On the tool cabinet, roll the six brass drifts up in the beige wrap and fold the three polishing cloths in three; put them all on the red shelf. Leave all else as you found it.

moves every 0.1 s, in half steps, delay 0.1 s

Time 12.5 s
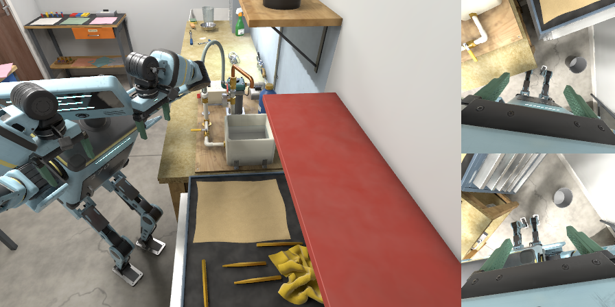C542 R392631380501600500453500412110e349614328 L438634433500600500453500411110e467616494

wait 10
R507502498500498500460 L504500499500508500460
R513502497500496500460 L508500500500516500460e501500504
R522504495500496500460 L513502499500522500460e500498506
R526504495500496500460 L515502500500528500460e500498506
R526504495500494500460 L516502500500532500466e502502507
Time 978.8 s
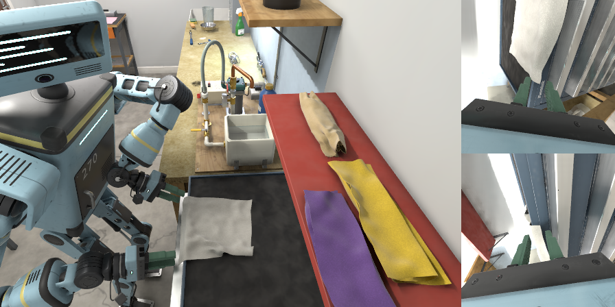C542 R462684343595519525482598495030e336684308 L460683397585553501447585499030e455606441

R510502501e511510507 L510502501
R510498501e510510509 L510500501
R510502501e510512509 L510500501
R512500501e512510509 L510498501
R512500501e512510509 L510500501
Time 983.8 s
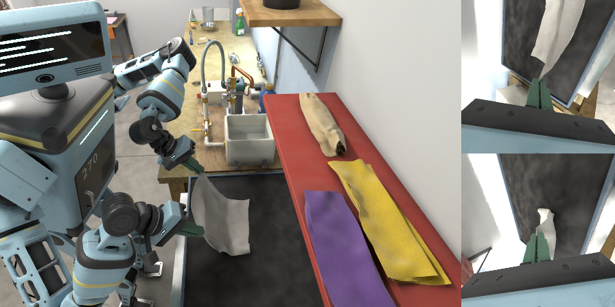C542 R483649345570568521435573480002e409671297 L479649398563577505423564495002e456586469

R508464500496502515500e545434479 L508466500499500510500
R508466500498502516500e540438482 L508466500499500510500
R508464500496502514500e537438485 L508464500500500508500
R506464500496502514500e536436491 L506464500498500508500
R504464499496502515500e533438492 L506466502499500510500
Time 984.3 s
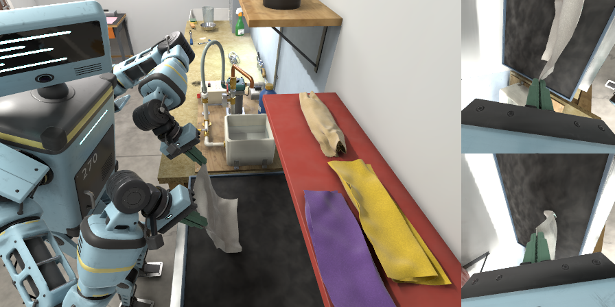C542 R485639345560578517425562479002e420653293 L481639398556582504418557494002e455583472

R506464502496502515500e530438496 L506464502499500510500
R506464502496502514500e526438496 L504464501500500508500
R504464501496502514500e521440497 L504464499500500508500
R502464499499500512500e517444498 L502464499500500508500
R502462501499500510500e515446500 L500462500498500506500
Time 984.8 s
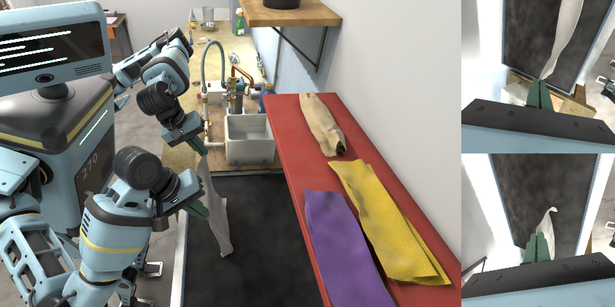C542 R486629345550586513417551478002e427636292 L482629398549587504413549494002e454580473

R500468500497502510500e512454501 L500468500498500506500
R500472500498502508500e512462503 L502472501500500506500
R502478501498502506500e506470502 L500480500
R500486500e502476501 L500486500
R500490500 L500490500500500500500
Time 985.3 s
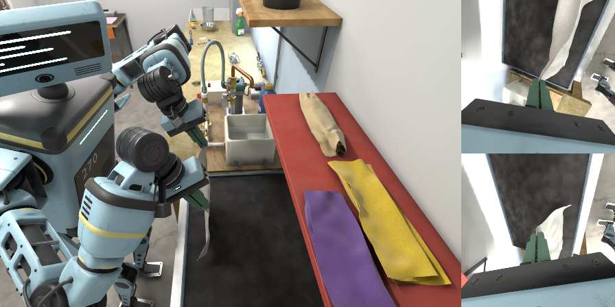C542 R486622345544589511414546479002e429626292 L482622399546589503411546494002e452578473

hold
R500500500
hold
hold
R500500500499500502500
